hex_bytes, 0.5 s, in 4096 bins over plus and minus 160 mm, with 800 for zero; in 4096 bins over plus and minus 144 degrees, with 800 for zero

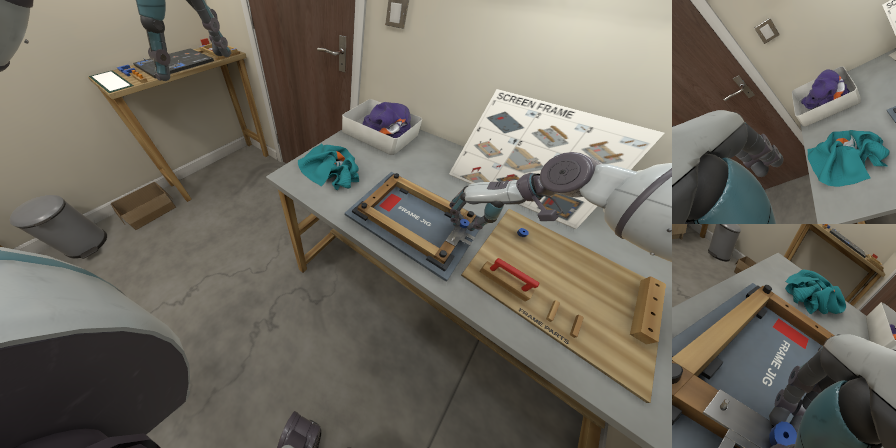R 379 536 430, 1 100 0, -76 1 65, 17, tips 21 40 153, 33 77 154, 9 76 154. L -270 155 527, 0 100 0, -46 0 -89, 119, tips 21 13 152, 30 -130 154, 6 -130 154. Base. Camera 600, 0 78 62, 100 0 0

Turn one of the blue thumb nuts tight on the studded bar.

7F18097FB803800974FCD800800800800800800800800800800800800800800800000800800800800800800800800800800800800
